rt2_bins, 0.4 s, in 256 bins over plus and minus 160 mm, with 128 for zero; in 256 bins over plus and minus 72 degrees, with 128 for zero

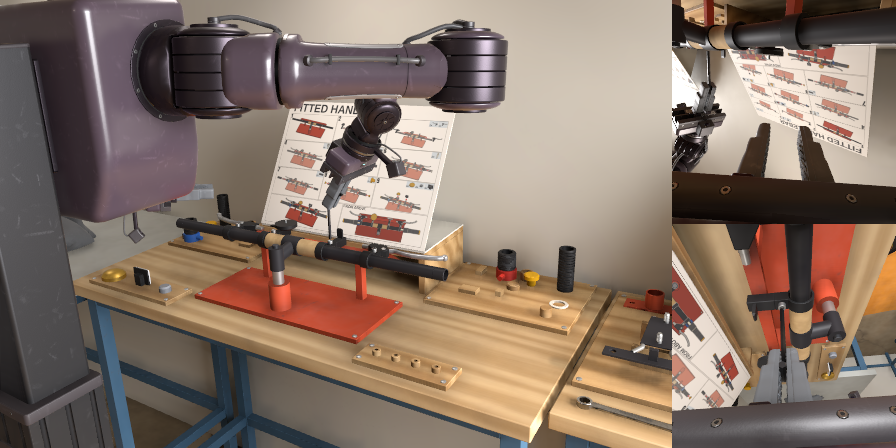R 459 -126 205, 1 53 -85, -100 2 0, 4. L 405 144 207, 74 -67 -9, 67 74 0, 26. Base. Camera -479 -784 545, 78 54 -32, 55 -83 -5

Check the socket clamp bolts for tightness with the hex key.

0 128 128 122 128 128 128 254 128 128 128 128 128 128 194 128 128 128
